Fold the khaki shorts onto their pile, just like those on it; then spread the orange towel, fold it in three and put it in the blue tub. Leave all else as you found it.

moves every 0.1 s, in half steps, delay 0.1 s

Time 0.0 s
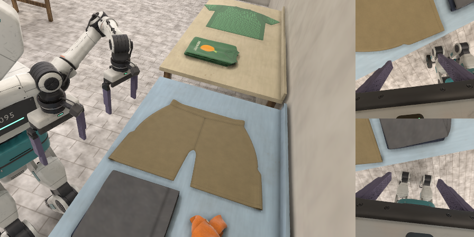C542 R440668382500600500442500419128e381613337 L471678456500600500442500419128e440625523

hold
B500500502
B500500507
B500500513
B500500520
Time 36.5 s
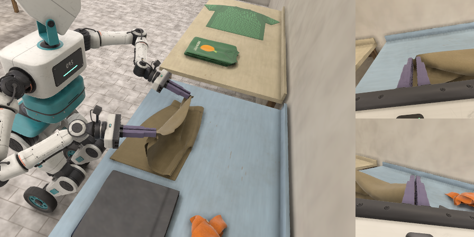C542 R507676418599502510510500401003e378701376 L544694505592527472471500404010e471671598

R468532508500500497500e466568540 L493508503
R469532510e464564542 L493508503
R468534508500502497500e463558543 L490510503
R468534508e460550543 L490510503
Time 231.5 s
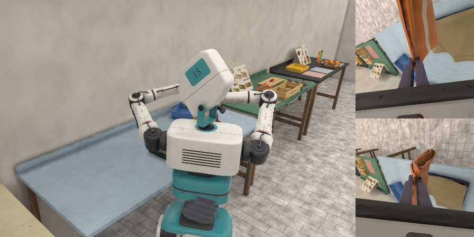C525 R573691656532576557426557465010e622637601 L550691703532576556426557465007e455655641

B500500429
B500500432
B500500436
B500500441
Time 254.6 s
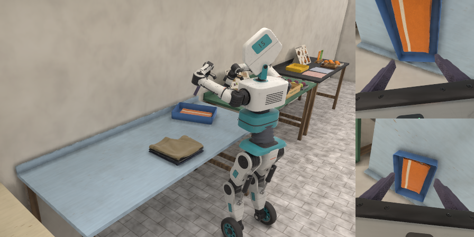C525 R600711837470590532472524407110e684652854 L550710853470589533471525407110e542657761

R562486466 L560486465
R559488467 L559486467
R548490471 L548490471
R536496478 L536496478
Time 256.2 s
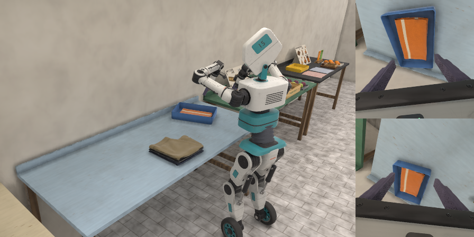C525 R615707829470590532472524407110e693650855 L564707844470590533472524407110e542654761

done
